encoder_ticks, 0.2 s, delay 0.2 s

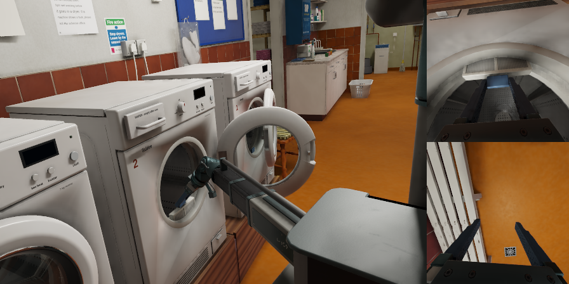R joints 0 153 189 0 -90 0, 793 -169 648, 0 0 -100, 0 100 0, 80. L joints 63 104 118 -28 -58 45, 300 881 708, -13 65 -75, -98 -19 1, 49. Torso joints 398. Camera -489 -33 1344, 71 63 -31, 64 -76 -10
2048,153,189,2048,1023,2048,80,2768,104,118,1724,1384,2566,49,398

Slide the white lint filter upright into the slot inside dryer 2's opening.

2048,153,190,2048,1023,2048,80,2767,103,116,1715,1391,2571,39,350
